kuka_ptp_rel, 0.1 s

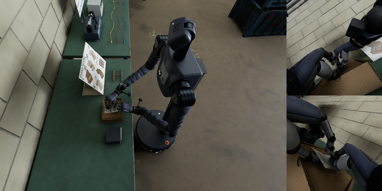R joints 4 17 -30 83 -65 16 79, 519 -32 73, 50 47 -73, 54 49 69, 0, tips 16 50 121, 26 52 126, 7 54 126, -10 42 59, -21 41 53. L joints 2 17 -61 83 -109 -50 129, 447 -16 92, 83 -28 -49, -48 8 -87, 19, tips 15 -28 124, 23 -62 125, 6 -62 126, -10 -40 66, -21 -39 59. Torso joints 923. Base. Camera 427 611 1284, -16 -50 -85, -98 20 7

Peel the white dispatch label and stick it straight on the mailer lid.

R: PTP_REL {A1 0.03, A2 -0.02, A3 0.03, A4 -0.07, A5 0.02, A6 0.05, A7 -0.02}
L: PTP_REL {A1 -0.05, A2 0.01, A3 -0.03, A4 0.01, A5 -0.02, A6 -0.04, A7 0.00}
L: GRIP(17.2)
